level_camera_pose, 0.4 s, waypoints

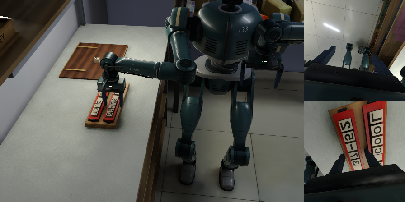R -179 923 1161, 0 100 -1, -99 0 13, 60. L 378 721 1015, 0 100 0, -98 0 19, 110. Base. Camera 1790, -1 62 79, 100 1 0
R455731540500600499401500513060 L594680504500600500402500519110 B500500500

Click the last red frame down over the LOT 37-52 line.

R455726540500600499401500513060 L595680504
